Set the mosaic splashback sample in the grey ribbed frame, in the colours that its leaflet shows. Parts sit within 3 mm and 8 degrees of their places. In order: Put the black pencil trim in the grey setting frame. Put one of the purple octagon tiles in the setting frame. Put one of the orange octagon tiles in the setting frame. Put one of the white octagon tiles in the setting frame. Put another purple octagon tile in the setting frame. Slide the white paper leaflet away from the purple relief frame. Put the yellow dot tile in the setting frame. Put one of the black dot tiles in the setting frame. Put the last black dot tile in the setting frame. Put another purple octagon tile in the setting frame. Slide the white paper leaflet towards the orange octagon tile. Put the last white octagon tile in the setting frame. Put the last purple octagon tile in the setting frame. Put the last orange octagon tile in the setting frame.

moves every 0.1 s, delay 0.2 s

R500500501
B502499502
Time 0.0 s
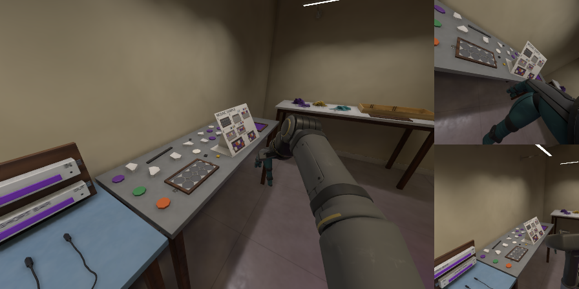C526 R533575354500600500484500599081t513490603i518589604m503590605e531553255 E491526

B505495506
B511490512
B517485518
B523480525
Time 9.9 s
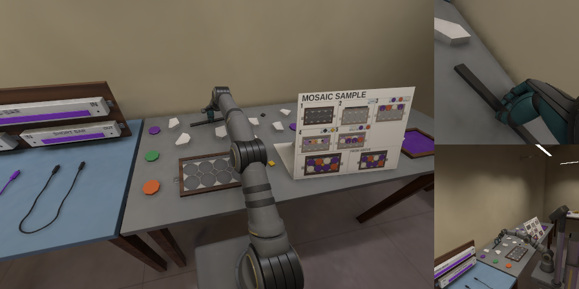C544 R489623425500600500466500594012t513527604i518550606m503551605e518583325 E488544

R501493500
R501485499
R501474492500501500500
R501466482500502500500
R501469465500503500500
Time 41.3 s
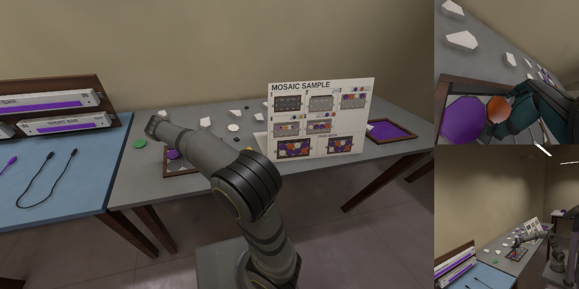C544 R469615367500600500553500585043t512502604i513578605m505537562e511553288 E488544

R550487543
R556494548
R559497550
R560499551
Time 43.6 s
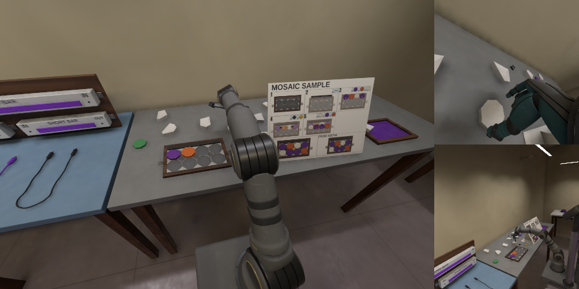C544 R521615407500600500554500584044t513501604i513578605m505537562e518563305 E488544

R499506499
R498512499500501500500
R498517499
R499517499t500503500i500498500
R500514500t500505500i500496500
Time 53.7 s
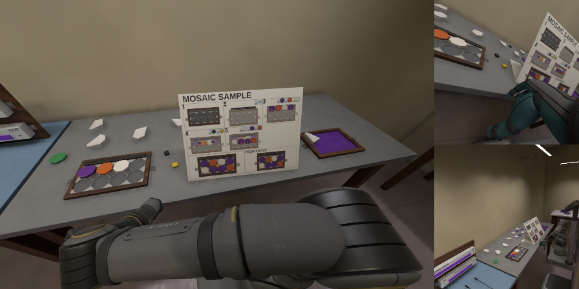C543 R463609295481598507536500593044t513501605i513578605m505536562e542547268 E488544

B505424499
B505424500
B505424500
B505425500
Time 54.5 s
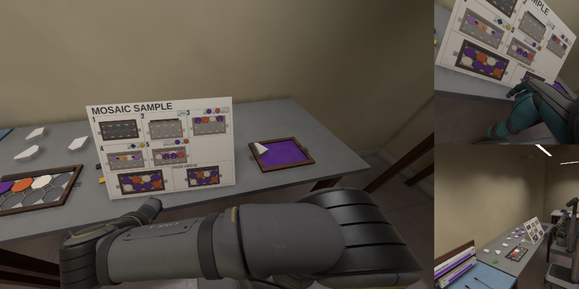C544 R464609294481598507536500593044t513501605i513578605m505536562e542547267 E488544

B504437499
B504440499
B504444500
B504449500
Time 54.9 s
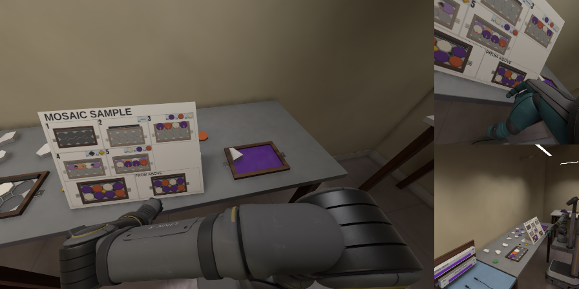C544 R459609297481598508537500593044t513501605i513578605m505536562e538548269 E488544

B503453500
B502457500
B502462500
B502468500
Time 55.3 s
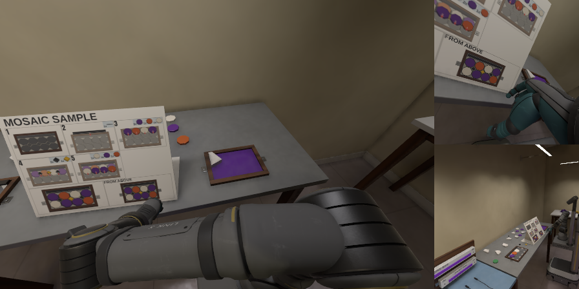C544 R461608292481598507536500593044t513501605i513578605m505536562e539546265 E488544

B502473500
B502479500
B501484500
B501490500
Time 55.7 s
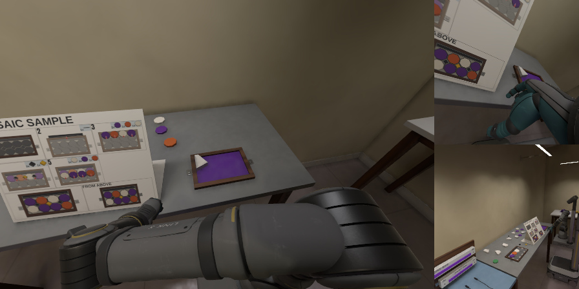C543 R456608293481598508537500593044t513501605i513578605m505536562e535547264 E488544

hold
hold
hold
hold
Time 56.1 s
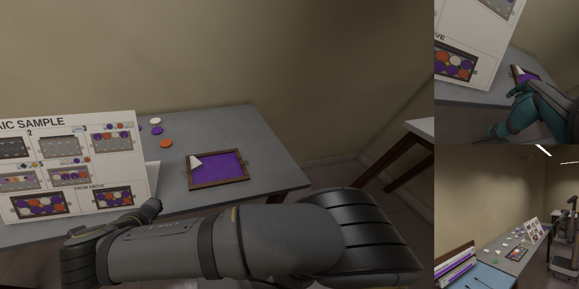C544 R454615294481598507537500593044t513501605i513578605m505536562e532553266 E488544

hold
R505500509500499501500
R509500519500498501500
R516499535501497502500
R521499549501495503500
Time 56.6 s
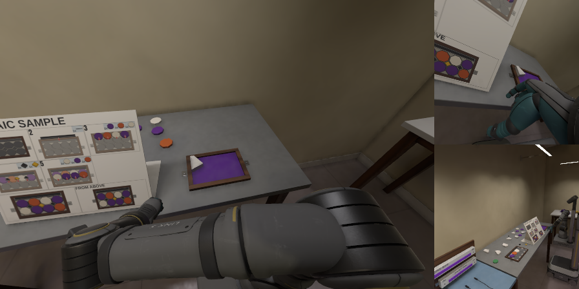C544 R455615296481598507536500593044t513501605i513578605m505536562e534553266 E488544

R525499560501494504500
R526499567502493505500
R524499571502493505500
R520499573502493505500
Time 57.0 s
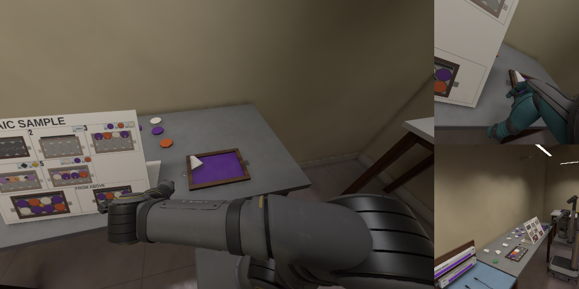C544 R462615312477597507530501595044t513501605i513578605m505536562e542554264 E488544

R516499574502493504500
R511498575502493505500
R506498576502493505500
R500499576502493505500
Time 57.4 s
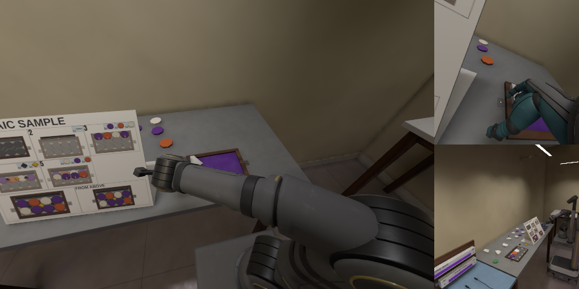C544 R467615335472596506523501597044t513501605i513578605m505536562e541554264 E488544

R493499575502493505500
R487499575502493505500
R480499573502493505500
R473499571502494505500
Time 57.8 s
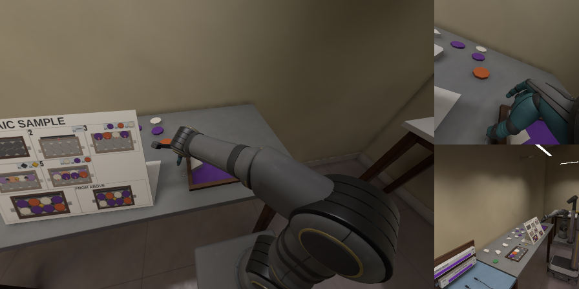C544 R465614357466594504515501599044t513501605i513578605m505536562e531553272 E488544

R466499568502494505500
R460499565502493506500
R454500560501493506500
R449501556501493506500
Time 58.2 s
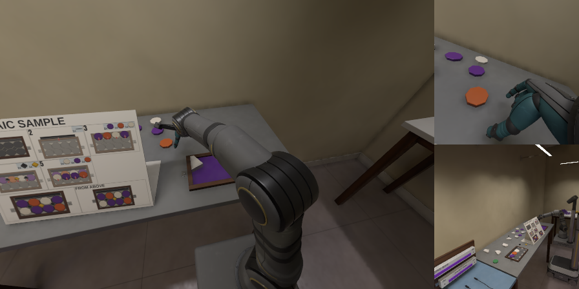C544 R456614379462592503508501600044t513501605i513578605m505536562e515557285 E488544

R445502551501493506500
R444504546501493506500
R448507538500493505500
R456509530500494505500
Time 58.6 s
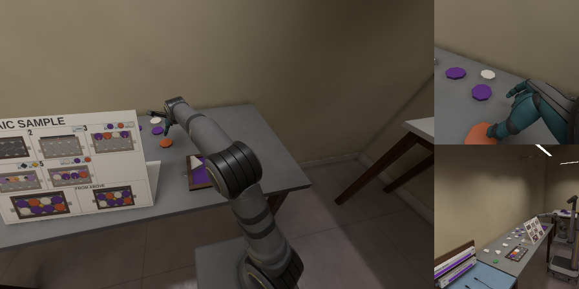C544 R440614395457590500501500600044t513501605i513578605m505536562e504569302 E488544

R467510520
R478510512500497503500
R487508507
R494506504500499502500
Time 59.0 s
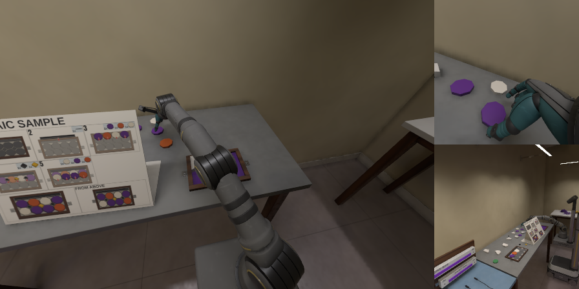C544 R428617403454589498496500600044t513501605i513578605m505536562e497584313 E488544

R497504502
hold
hold
hold
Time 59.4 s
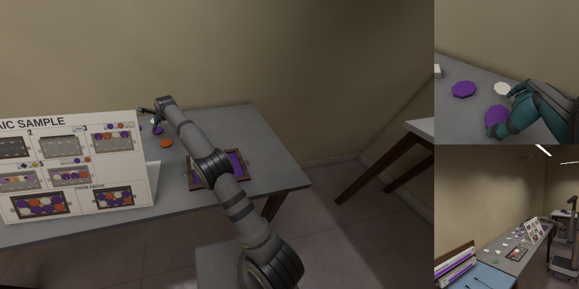C544 R426619404453588497495500600044t513501605i513578605m505536562e496587315 E488544

hold
R501505499500502500500
R501511499500504500500
R501516499500504500500
R501517499500504500500t500502500i500498500
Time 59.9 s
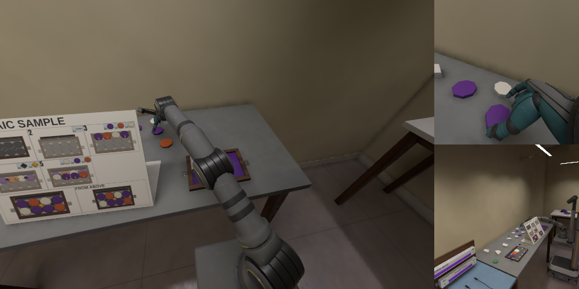C544 R426619404453588498496500600044t513501605i513578605m505536562e496586314 E488544

R501513500t500505500i500495500
R501509500
R501505500t500504500i500495500
Rt500504500i500495500
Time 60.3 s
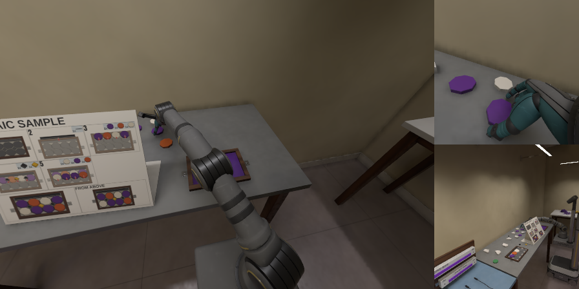C544 R426624404453588500500500600040t513503605i513575605m505536562e495585313 E488544

Ri500495500
Rt500504500i500500499
Rt500502500i500497500
Rt500507500i500492500m500500498
Rt500511500i501486500m500500497
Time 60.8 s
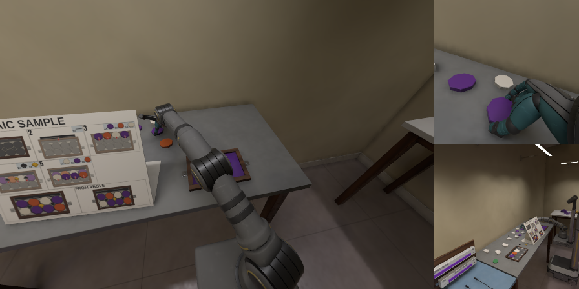C544 R426625404453588500500500600034t513507605i513572605m505536562e495585313 E488544

hold
R501499500t501513499i502487499m500500497
R501492500i501487499m500500497
R503484499
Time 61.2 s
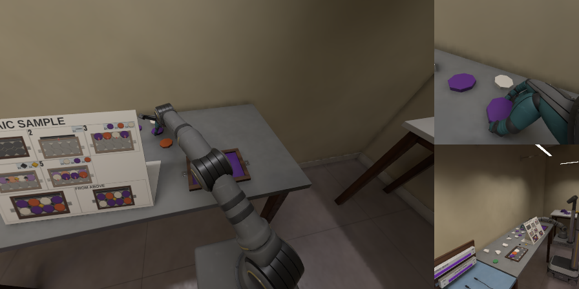C544 R426625404453588500500500600033t513507605i513569606m505536559e495585313 E488544

R512473494500502500500m500500497
R524468486500505500500
R539470476500507500500
R551477466500509500500m500500498
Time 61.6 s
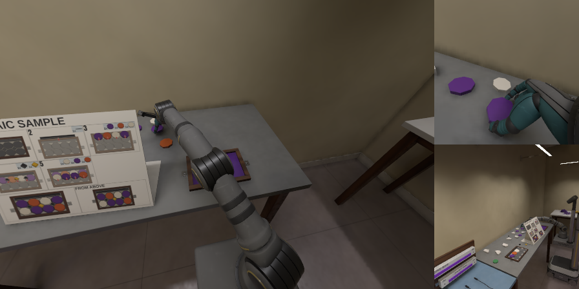C544 R429619402453588501502500600033t513508605i513569606m505536555e497581310 E488544

R558485457500509500500
R560491451500510500500
R558494446499510499500
R554495442499510499500m500501499
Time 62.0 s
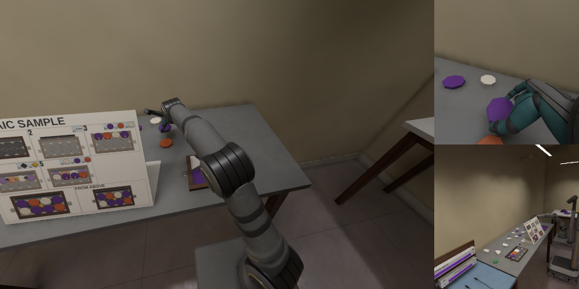C544 R445613391453588506511499599033t513508605i513569606m505536554e507563295 E488544

R549496438499510500500
R544496435499510500500
R536496431499509500500
R529496429499509499500
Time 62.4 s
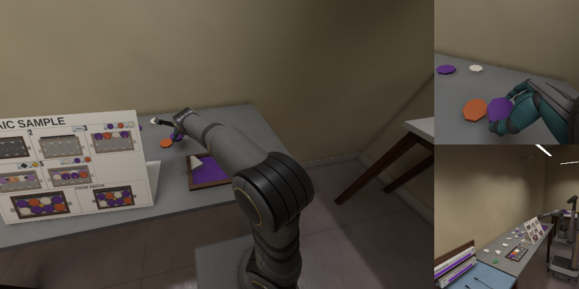C544 R461611372454588511522499598033t513508605i513569606m505537553e523554278 E488544

R521495427499510499500e561503470
R515494425500510499500e553507474
R508493424500510499500e544509479
R503493424500510499500
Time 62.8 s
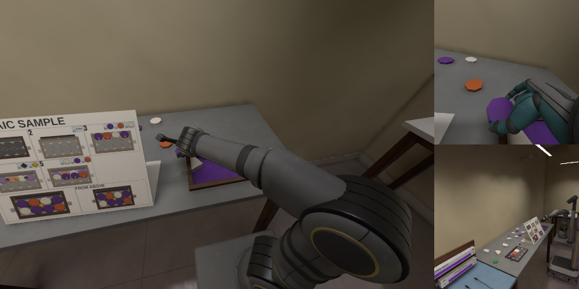C544 R468610349455588515532500595033t513508605i513569606m505537553e542554268 E488544

R496493424500510499500
R490494425500510499500
R484494425500510500500
R481494426499510500500
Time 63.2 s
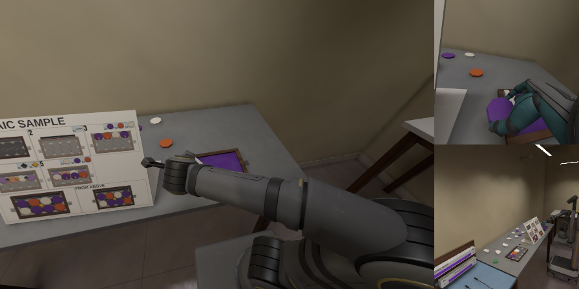C544 R467608326457588520542500591033t513508605i513569606m505537553e551556263 E488544

R478494430499510500500
R477495436499509499500
R480496449499507499500
R484497462
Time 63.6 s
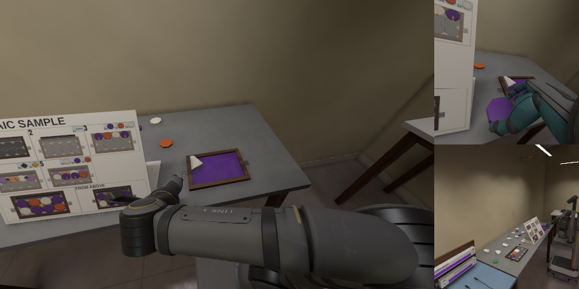C544 R461606304459588525551499586033t513508605i513569606m505537553e546555263 E488544

R490498477499503500500
R495499489
hold
hold
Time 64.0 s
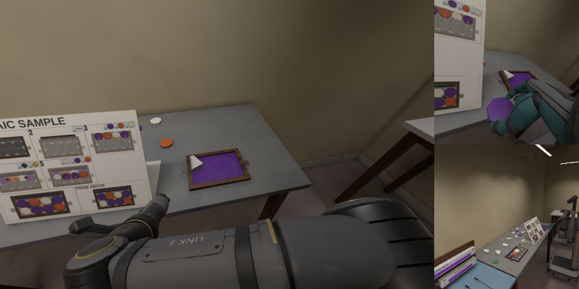C544 R457606295461588526555500584033t513508605i513569606m505537553e541554264 E488544

hold
hold
hold
hold
R501499502
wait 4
B500503500
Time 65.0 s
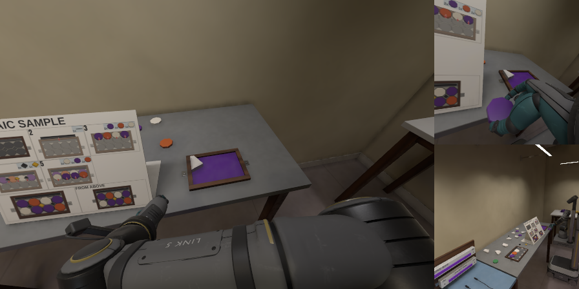C544 R457606295461588526555500583033t513508605i513569606m505537553e540554264 E488544

B499509500
B498515500
B498522500
B498528500
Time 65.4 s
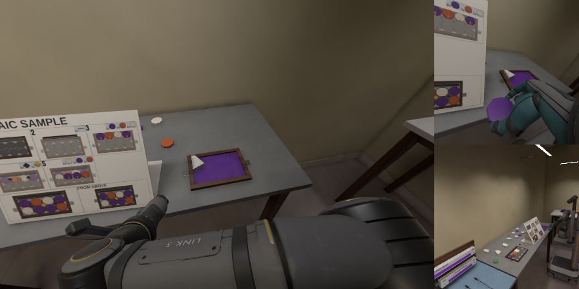C544 R455606294461588526555500583033t513508605i513569606m505537553e538554263 E488544

B497534500
B496540500
B496545500
B495550500
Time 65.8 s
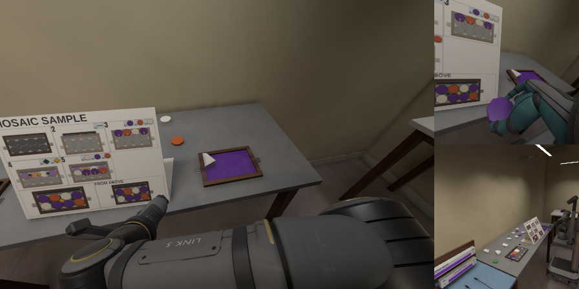C545 R455602289461588526555500584033t513508605i513569606m505537553e538551259 E488544

B495555500
B494559500
B494563500
B494567500
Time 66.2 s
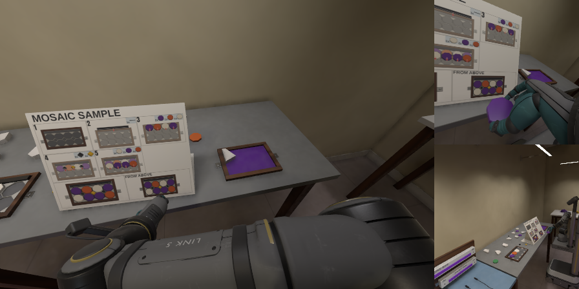C544 R453603291461588526554500584033t513508605i513569606m505537553e537551260 E488544

B494570500
B493571500
Rt499513499 B493573500
B493574500
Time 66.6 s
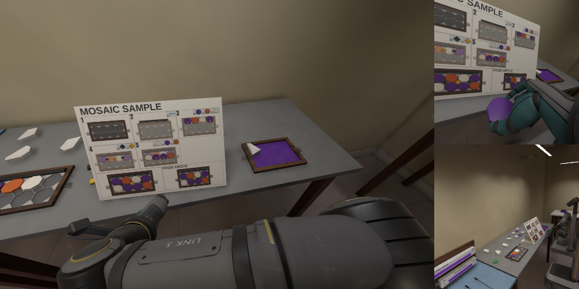C544 R452601289461588526555500584033t513508605i513569606m505537553e536550258 E488544

B493575500
B493575500
B493575500
B493573500
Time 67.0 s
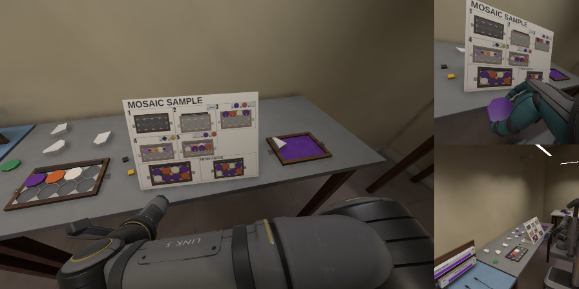C544 R453599291461588526554500584033t511508605i513570606m505537553e537547260 E488544

Rt502512499 B493572500
B494569500
B494567500
B494563500
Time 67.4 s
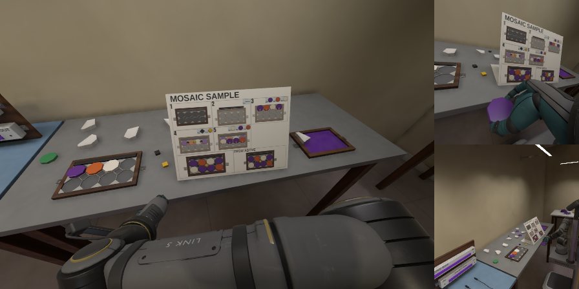C543 R452599291461588526555500584033t512508605i513570606m505537553e536547261 E488544

B494560500
B495555501
B496551501
B496546500
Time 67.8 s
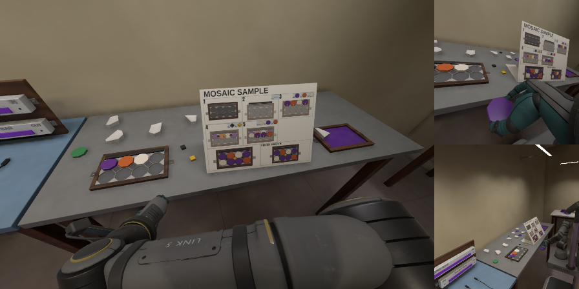C544 R452602290461588526555500584033t512508605i513569606m505537553e535550259 E488544

B496540500
B497534500
B497528500
B498522500
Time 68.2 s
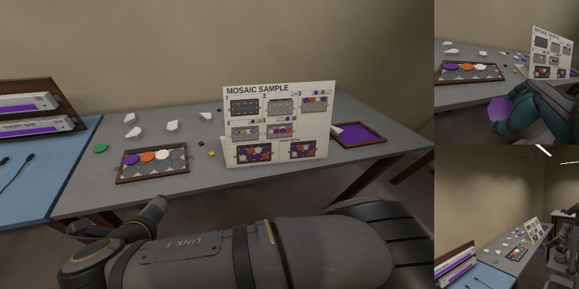C544 R453605289460588525554500584033t512508605i513569606m505537553e537553260 E488544

B498516500
B499510500
hold
hold
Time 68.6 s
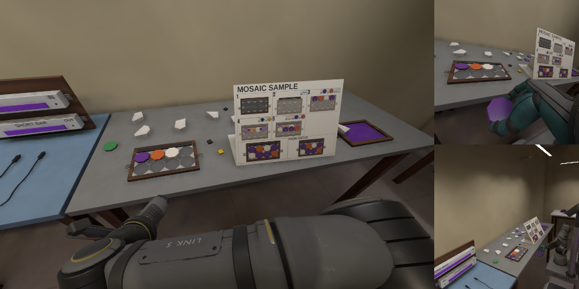C544 R453601293461588526554500584033t512508605i513569606m505537553e537549263 E488544

hold
hold
R499501510
R498502522
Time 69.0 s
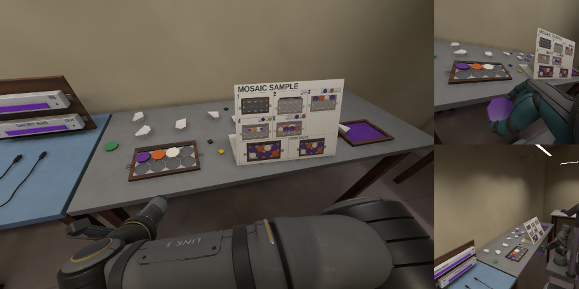C544 R454601293461588526554500584033t512508605i513569606m505537553e537549263 E488544

R498504541
R498506556
R501508568
R505509574
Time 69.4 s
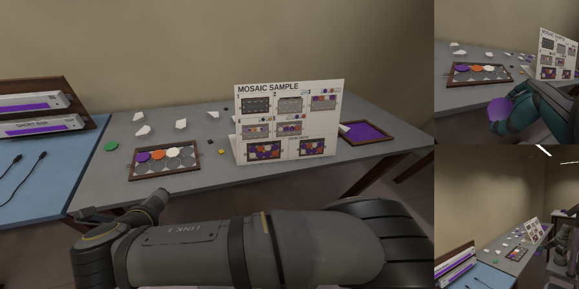C544 R453602303461588525554500584033t512508605i513569606m505537553e536549264 E488544

R509509577
R512509578
R514509578
R516509577
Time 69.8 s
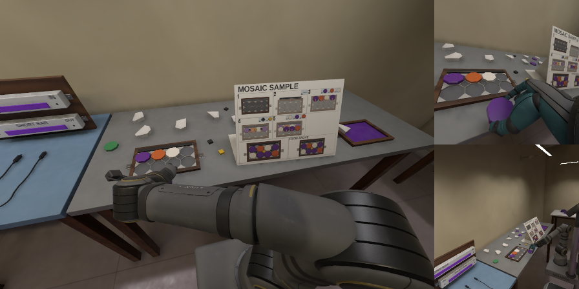C544 R454605326461589525554500584033t512508605i513569606m505537553e533549265 E488544

R518510577
R520510575
R519511567
R517512557
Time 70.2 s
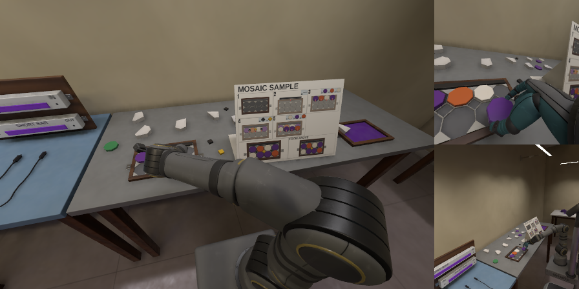C544 R459609349461589525554500584033t512508605i513569606m505537553e527548270 E488544

R513511542
R510510529
R506508517
R504506509
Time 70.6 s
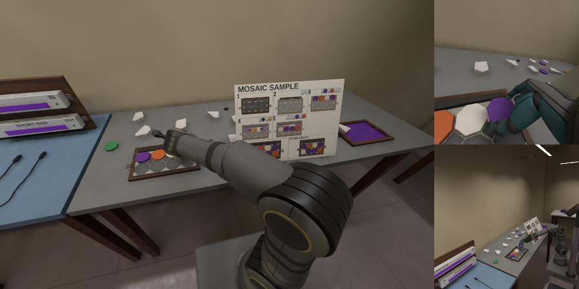C544 R463612364461589525554500584033t512508605i513569606m505537553e522549275 E488544

hold
hold
hold
hold
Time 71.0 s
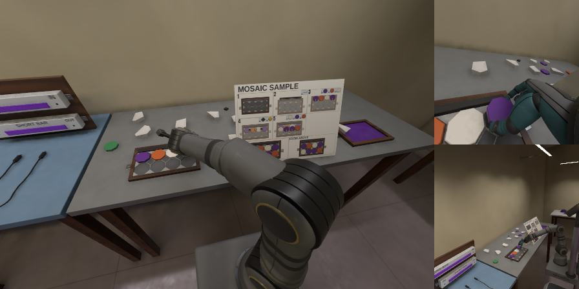C544 R464614366461588526554500584033t512508605i513569606m505537553e521549276 E488544

R500503501
R500507502
R500511502
R501511501499501500500
R501510501
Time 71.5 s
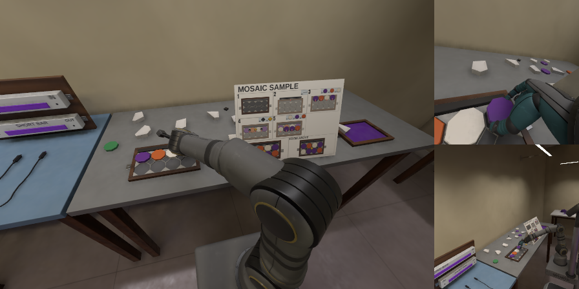C544 R464616367460588526554500584033t512508605i513569606m505537553e520549277 E488544

R501507500t501510499i501490499
R500504500t500503500i500497500
Rt500499500i500501500
Rt500499500i500502500
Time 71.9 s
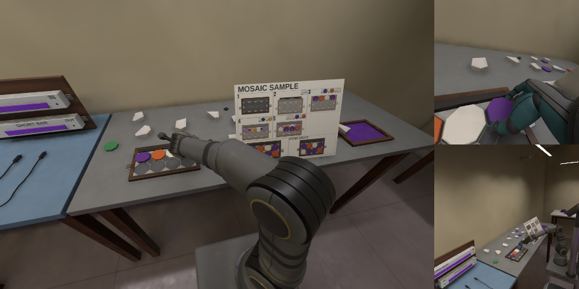C544 R464618367461588525555500583034t512507604i513569606m505537553e519550277 E488544

Rt500499500i500502500
Rt500498500i500503500
Rt500498500i499504500
Ri499505500
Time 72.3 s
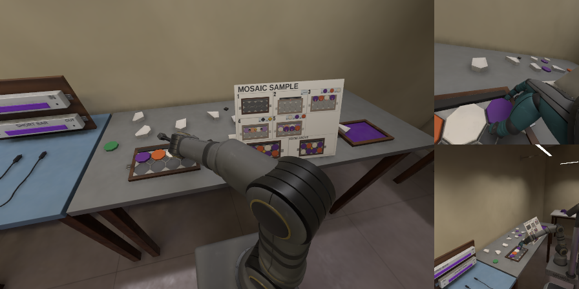C544 R464618367461588526555500583038t512504604i513571606m505537553e519550278 E488544

hold
Ri499504500
hold
Ri499503500
R501500501
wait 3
R501493501t500506500i500498499m500499510
R500486501499499499500t500511500i500492499
R500479501495497496500t500512500i500491500
